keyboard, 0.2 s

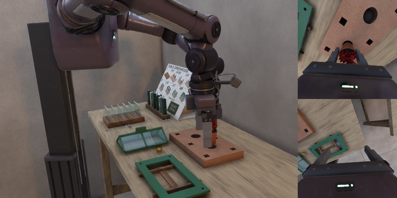R 131 310 721, 0 100 0, 0 0 -100, 110. L 225 460 1066, 1 100 0, 63 -1 78, 52. Base. Camera 1391, -2 27 96, 100 7 0

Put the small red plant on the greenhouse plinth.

L> d1 f5 s1 x3
